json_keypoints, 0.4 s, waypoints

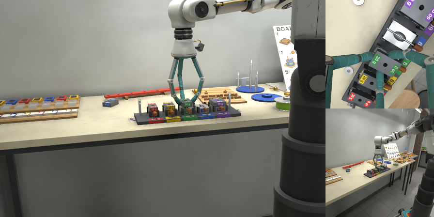R 397 -340 51, -1 1 -100, -55 83 2, 33, tips 0 -20 199, 21 13 199, -21 12 199. Base. Camera 25 737 342, 37 -89 -27, -92 -38 -3
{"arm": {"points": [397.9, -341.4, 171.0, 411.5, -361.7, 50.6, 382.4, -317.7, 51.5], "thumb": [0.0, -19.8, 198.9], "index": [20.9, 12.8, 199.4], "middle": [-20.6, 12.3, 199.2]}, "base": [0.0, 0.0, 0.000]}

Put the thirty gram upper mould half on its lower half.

{"arm": {"points": [397.1, -341.6, 163.7, 406.5, -355.3, 43.4, 386.0, -324.3, 44.0], "thumb": [0.0, -16.7, 198.2], "index": [1.9, 8.5, 194.3], "middle": [-2.1, 8.2, 193.8]}, "base": [0.0, 0.1, 0.000]}
